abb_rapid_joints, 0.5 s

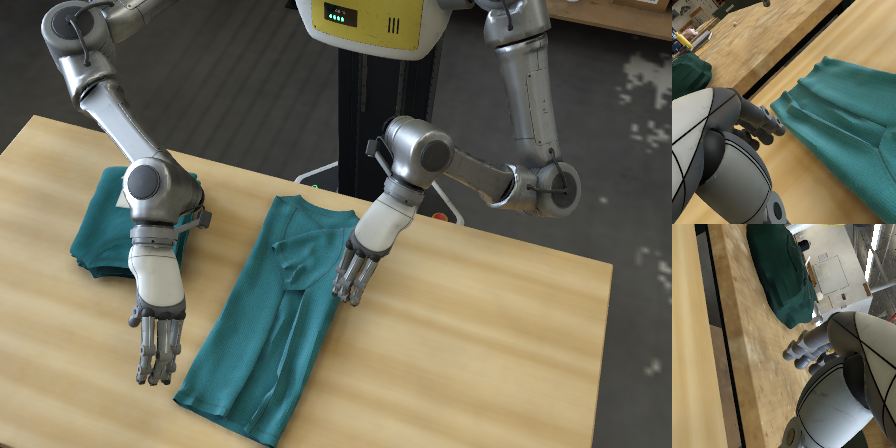R joints 75 45 -80 88 26 -43 39, 840 -105 982, 53 -21 -82, 67 69 26, 104, tips 9 -10 133, 25 113 135, 7 113 135, -12 113 131. L joints 28 31 -32 132 21 -94 40, 572 137 915, 11 -5 -99, -95 29 -12, 104, tips 9 10 133, 25 -113 134, 7 -113 135, -11 -113 131. Torso joints 688. Base. Camera 1201 299 1908, -57 -19 -80, -31 95 0
T_ROB_R: MoveAbsJ [75.2,44.5,-80.4,88.5,26.4,-42.7,39.2], vmax, fine, tool0;
T_ROB_R: g_MoveTo 103.7;
T_ROB_R: Set_thumb [8.8,-10.0,132.9];
T_ROB_R: Set_index [24.6,112.7,134.6];
T_ROB_R: Set_middle [6.6,112.7,135.1];
T_ROB_R: Set_ring [-11.6,113.1,131.2];
T_ROB_L: MoveAbsJ [28.1,30.8,-32.2,132.5,20.8,-94.4,40.2], vmax, fine, tool0;
T_ROB_L: g_MoveTo 103.7;
T_ROB_L: Set_thumb [8.8,10.0,132.9];
T_ROB_L: Set_index [25.2,-113.0,134.5];
T_ROB_L: Set_middle [6.6,-113.1,135.0];
T_ROB_L: Set_ring [-11.2,-113.4,130.9];
Set_torso [687.7];
Set_base [0.0,0.0,0.0];

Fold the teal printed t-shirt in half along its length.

T_ROB_R: MoveAbsJ [75.1,42.9,-76.7,89.2,45.1,-55.2,65.9], vmax, fine, tool0;
T_ROB_R: Set_thumb [8.2,-9.9,132.8];
T_ROB_R: Set_index [24.4,112.9,134.8];
T_ROB_R: Set_middle [6.5,113.0,134.6];
T_ROB_R: Set_ring [-11.6,113.0,131.2];
T_ROB_L: MoveAbsJ [28.0,30.8,-32.3,132.4,20.7,-94.2,40.2], vmax, fine, tool0;
T_ROB_L: Set_thumb [8.2,9.9,132.8];
T_ROB_L: Set_index [25.2,-112.9,134.6];
T_ROB_L: Set_middle [6.8,-113.5,135.4];
T_ROB_L: Set_ring [-11.2,-113.2,131.0];
Set_torso [689.1];
Set_base [-0.1,0.0,0.0];
